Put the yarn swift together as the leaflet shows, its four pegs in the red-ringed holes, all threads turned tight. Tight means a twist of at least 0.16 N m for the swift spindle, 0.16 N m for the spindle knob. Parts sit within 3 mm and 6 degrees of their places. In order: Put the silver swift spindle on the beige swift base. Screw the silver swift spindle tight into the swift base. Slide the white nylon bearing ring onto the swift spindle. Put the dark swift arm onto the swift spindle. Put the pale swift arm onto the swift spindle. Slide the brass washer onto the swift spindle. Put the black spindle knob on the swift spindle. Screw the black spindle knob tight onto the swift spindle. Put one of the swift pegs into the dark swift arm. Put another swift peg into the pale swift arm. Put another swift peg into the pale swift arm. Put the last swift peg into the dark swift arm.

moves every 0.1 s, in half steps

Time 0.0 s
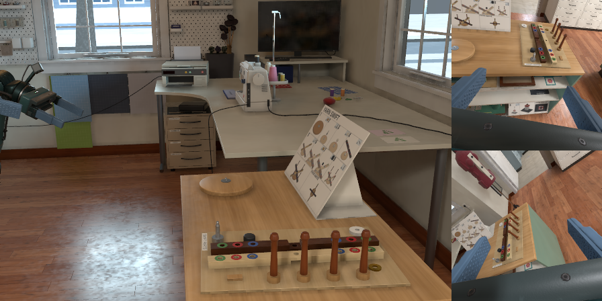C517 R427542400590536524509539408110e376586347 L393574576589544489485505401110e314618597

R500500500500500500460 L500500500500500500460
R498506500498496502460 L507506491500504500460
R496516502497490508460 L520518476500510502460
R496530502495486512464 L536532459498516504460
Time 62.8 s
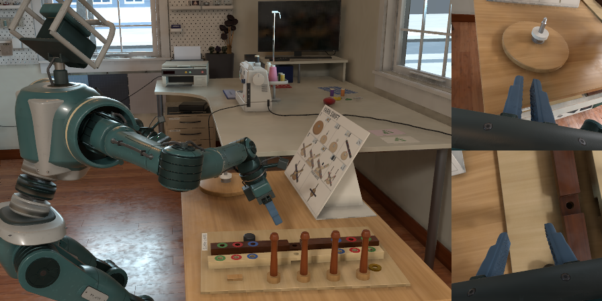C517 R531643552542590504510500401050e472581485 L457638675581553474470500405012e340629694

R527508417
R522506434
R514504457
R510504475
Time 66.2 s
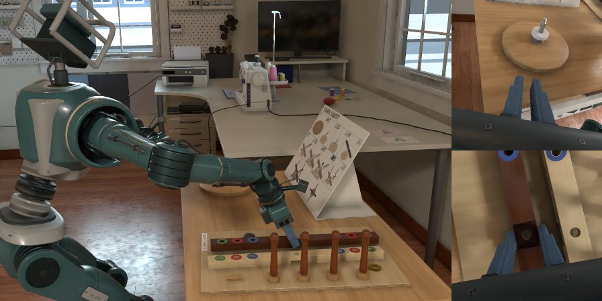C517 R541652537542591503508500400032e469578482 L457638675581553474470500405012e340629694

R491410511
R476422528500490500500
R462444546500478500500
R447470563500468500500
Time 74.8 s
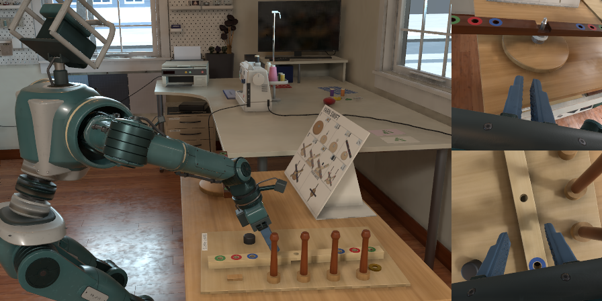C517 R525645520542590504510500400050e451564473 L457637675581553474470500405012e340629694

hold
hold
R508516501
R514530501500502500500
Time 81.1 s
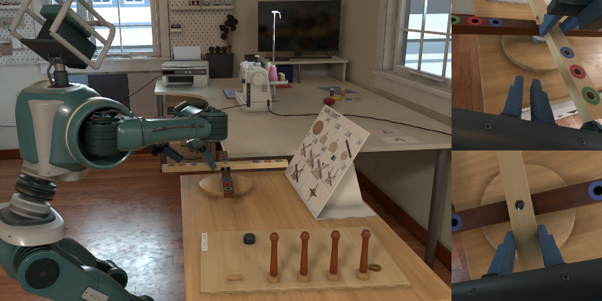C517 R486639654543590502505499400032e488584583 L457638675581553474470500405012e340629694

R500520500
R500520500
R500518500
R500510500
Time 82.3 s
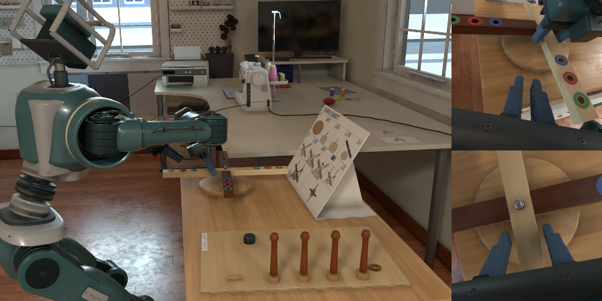C517 R486643654543590502505499400046e488586583 L457638675581553474470500405012e340629694

R500456498
R513436483500502500500
R527432463502506498500
R545458438500510496500
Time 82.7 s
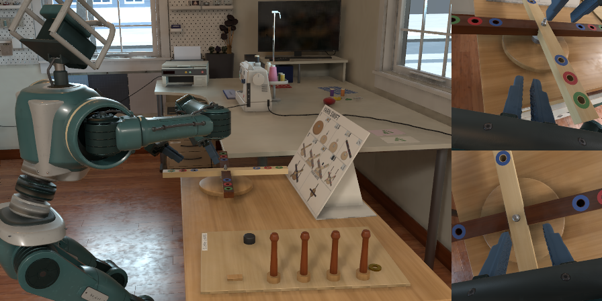C517 R490630649544590501503500400046e490580579 L457637675581553474470500405012e340629694

R557490419499512494500
R564508410499514492500
R564514408499514492500
R564514410499514494500
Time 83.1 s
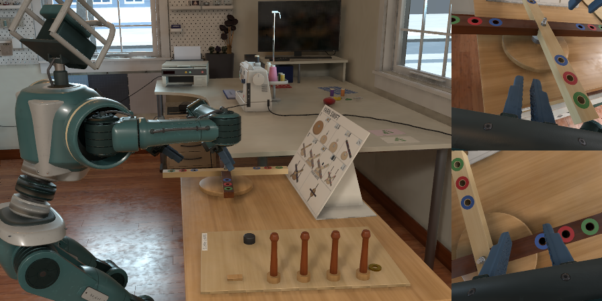C517 R503632629549587496493500400046e497580562 L457637675581553474470500405012e340629694

R562514410499514494500e515498416
R562514410497514492500e509498421
R564514408497514492500e505496419
R564514408497514494500e501500418
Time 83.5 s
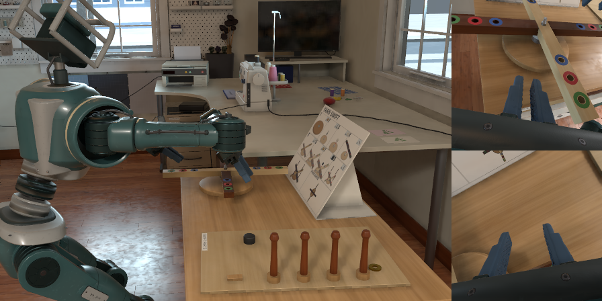C517 R517635610552585490483500402046e499580544 L457638675581553474470500405012e340628693

R564512408499514494500
R564512410499514494500
R562512410497514492500
R562514408497514492500
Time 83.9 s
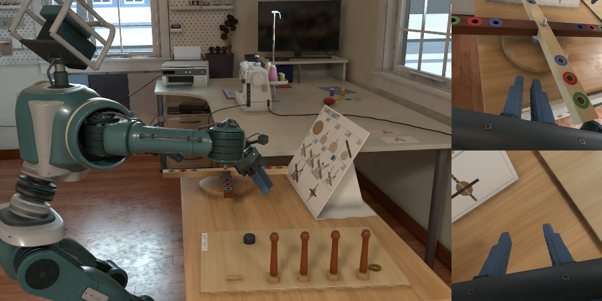C517 R530638591555582484473500404046e497581527 L457637675581553474470500405012e340629694

R562514408497514494500e482500435
R562514408497514494500e483494445
R562512410497514492500
R562512408497514492500
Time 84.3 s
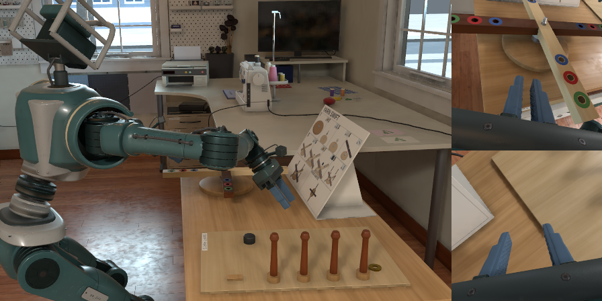C517 R544641571557579477463500407046e493581514 L457638675581553474470500405012e340629694

R562512406497514494500
R562512408495514494500
R562512410495514494500
R560512410497512492500
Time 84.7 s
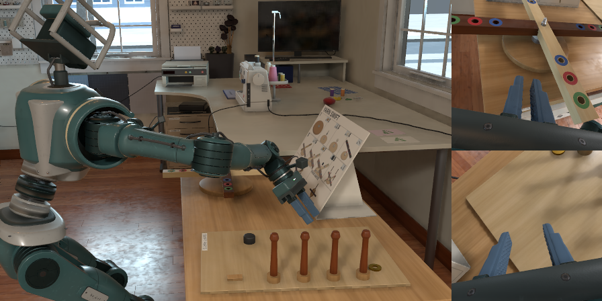C517 R557643551557576469453499412046e489582506 L457637675581553474470500405012e340629694

R562512408497512492500e488498479
R562512408497514494500
R560512408495514494500
R558514412
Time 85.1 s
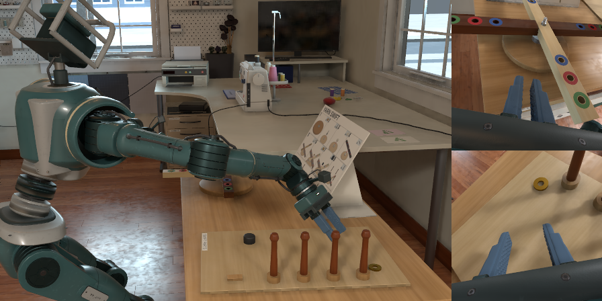C517 R570646531557572462445499417046e488582503 L457638675581553474470500405012e340629694

R559512416498504498500
R552512427
R541510442
R530506457
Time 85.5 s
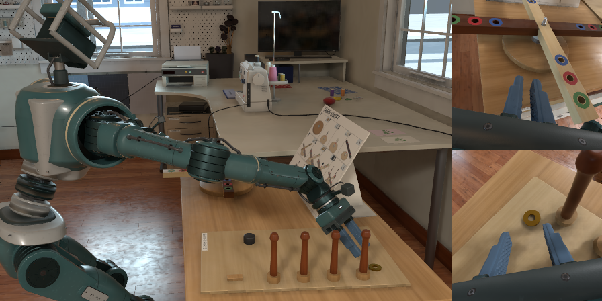C517 R581649516557572460444499417046e488584503 L457638675581553474470500405012e340629694

R522504472
R511502487
R504500496
hold
hold
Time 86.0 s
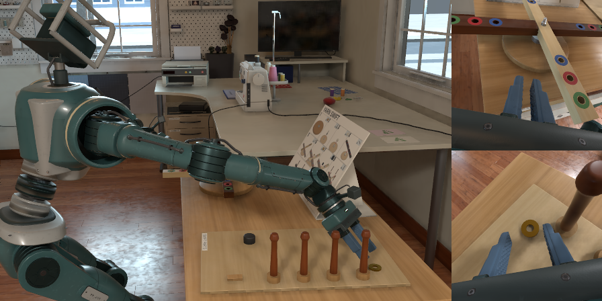C517 R583649514557572461444499417046e488585504 L457637675581553474470500405012e340629694

R507510491
R513518483500500500495
R515522485
R513518489
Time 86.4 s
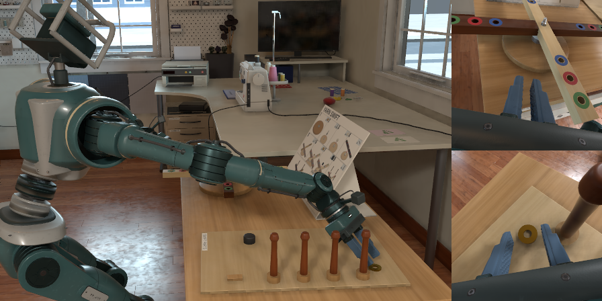C517 R585652511557572460444499417041e489586506 L457637675581553474470500405012e340629694

R511516493
R509512493
R506506497
hold
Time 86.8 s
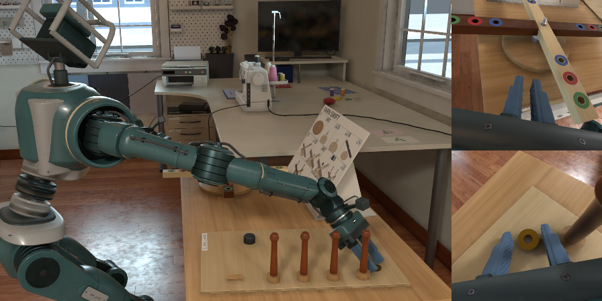C517 R587655509557572461444499417041e490587508 L457637675581553474470500405012e340629694

hold
R500502500500500500460
hold
hold
hold
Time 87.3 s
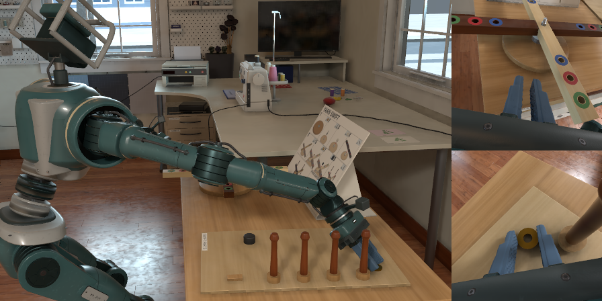C517 R587655510557572461444499417029e490588508 L457638675581553474470500405012e340629694

hold
hold
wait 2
R500478500
R495456507500498500500e497474484
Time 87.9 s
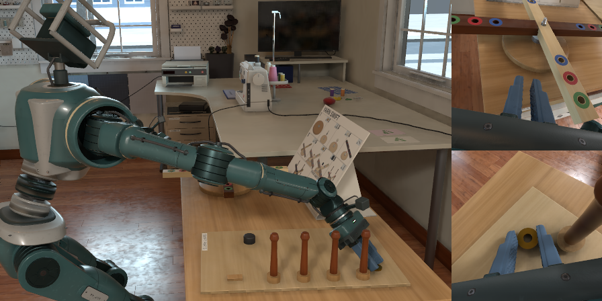C517 R587653509557572460444499417028e489587507 L457638675581553474470500405012e340629694

R479450532502490500500
R461460560500480500500
R449474579500472500500
R442484590500468500500
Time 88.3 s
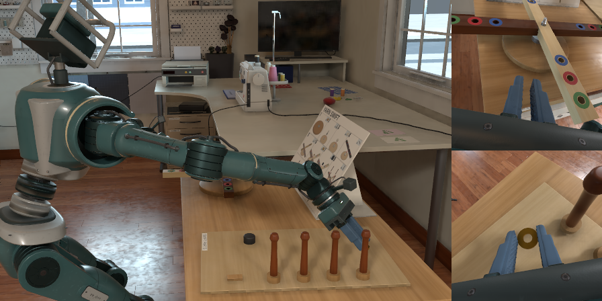C517 R580645520562572469455499410028e485582500 L457638675581553474470500405012e340628693

R438490594500466500500
R438492598500466500500
R438492598500466500500
R436492596500468500500
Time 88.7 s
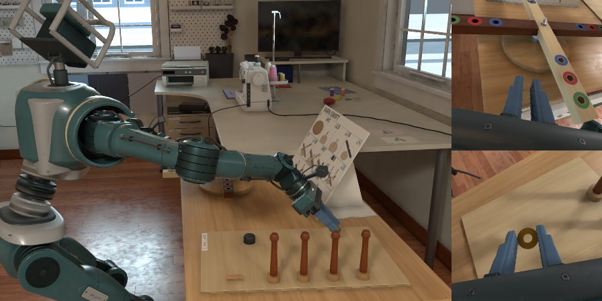C517 R566642541568572485479499402028e482581495 L457638675581553474470500405012e340628693

R436492596500466500500
R436492596500466502500
R434492596500466502500e509494509
R436492596500468500500
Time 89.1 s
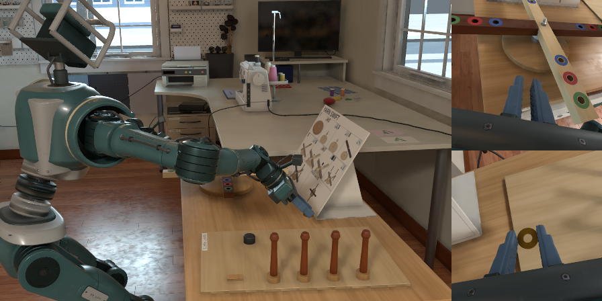C517 R554641559569572500500499400028e482581495 L457638675581553474470500405012e340628693

R436490596500468500500
R434492594500466500500
R434492594500466500500
R434492594500468502500e523496534
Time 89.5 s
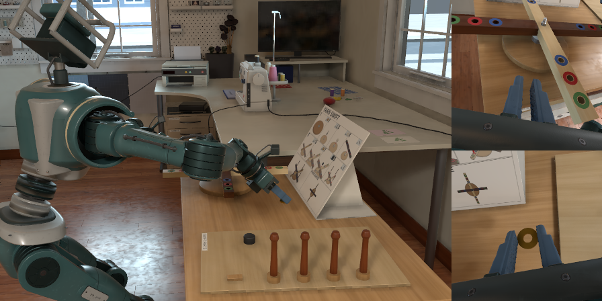C517 R538638581567572518527499404028e486581500 L457637675581553474470500405012e340628693

R432490596500468502500
R432490594500466500500
R432492594500466500500
R432492594502466500500e525496554
